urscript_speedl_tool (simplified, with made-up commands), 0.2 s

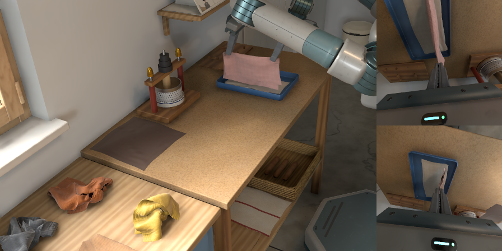R 290 828 1760, -34 91 23, -50 4 -87, 2. L 115 831 1862, -25 95 19, -50 4 -86, 2. Base. Camera 990, -4 54 84, 100 7 0

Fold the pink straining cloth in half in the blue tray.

right: speedl(in_tool([-0.018, 0.019, -0.029, -0.07, 0.01, 0.03]), a=5)
right: rq_move(255)
left: speedl(in_tool([-0.016, 0.022, -0.037, -0.07, 0.00, 0.02]), a=5)
left: rq_move(255)
set_base([0.000, 0.000, 0.00])
